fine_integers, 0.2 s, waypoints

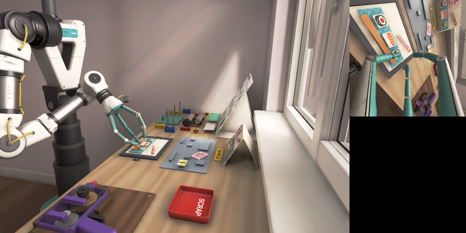R 409 -38 60, 68 -1 -73, 51 -71 48, 39, tips 0 -28 200, 21 12 199, -22 13 200. Base. Camera 871 -794 395, -36 89 -27, 93 38 -1
40920,-3825,5963,24854,10088,9769,3929,0,-2837,20024,2132,1208,19929,-2186,1266,19966,0,0,0

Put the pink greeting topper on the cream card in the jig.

40908,-3862,6069,24863,10040,9780,3767,0,-2535,19946,2103,1206,19976,-2129,1230,19956,4,9,1
